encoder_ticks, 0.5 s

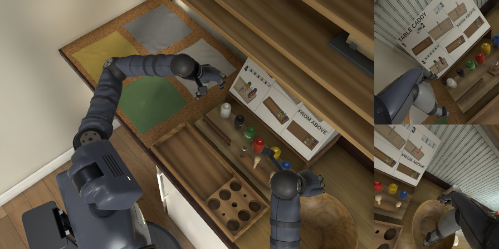R joints 96 39 -64 99 -113 98 -128, 580 -173 278, 0 0 -100, 100 0 0, 96, tips 15 -12 123, 21 106 124, 4 106 125, -13 107 122, -28 104 102. L joints 81 59 -52 113 67 -96 47, 532 288 232, 0 0 -100, -100 -6 0, 86, tips 15 4 125, 21 -96 127, 4 -99 125, -12 -99 122, -28 -99 105. Torso joints 698. Base. Camera 113 -374 1332, 22 45 -87, 90 -44 0
3135,2497,1320,3173,763,3162,595,96,15,-12,123,21,106,124,4,106,125,-13,107,122,-28,104,102,2965,2723,1461,3328,2813,952,2582,86,15,4,125,21,-96,127,4,-99,125,-12,-99,122,-28,-99,105,698,0,0,2048

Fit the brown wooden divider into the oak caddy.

3135,2497,1320,3173,763,3162,595,96,15,-12,123,21,106,124,4,106,125,-13,107,122,-28,104,102,2898,2683,1412,3371,2707,963,2712,60,15,-12,125,21,-82,126,4,-82,125,-12,-82,122,-28,-85,110,698,0,0,2048
